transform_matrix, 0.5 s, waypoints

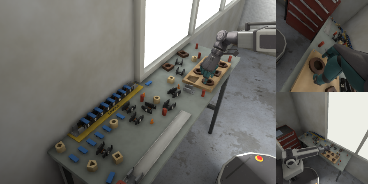R 536 86 43, 5 -3 -100, -20 98 -4, 39, tips 15 7 122, 15 88 122, 6 36 84, -8 30 75, -18 32 66. Base. Camera -68 1010 761, 63 -46 -62, -59 -81 0
matrix: -0.978 -0.204 0.051 0.536 -0.205 0.978 -0.033 0.086 -0.043 -0.043 -0.998 0.043; gripper: 0.039; thumb: 0.015 0.007 0.122; index: 0.015 0.088 0.122; middle: 0.006 0.036 0.084; ring: -0.008 0.030 0.075; little: -0.018 0.032 0.066
base: 0.000 0.000 0.000

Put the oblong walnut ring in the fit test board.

matrix: -0.978 -0.135 0.159 0.625 -0.138 0.990 -0.006 0.050 -0.157 -0.028 -0.987 0.083; thumb: 0.015 0.008 0.122; index: 0.015 0.088 0.123; middle: 0.006 0.036 0.086; ring: -0.008 0.031 0.077; little: -0.018 0.032 0.071
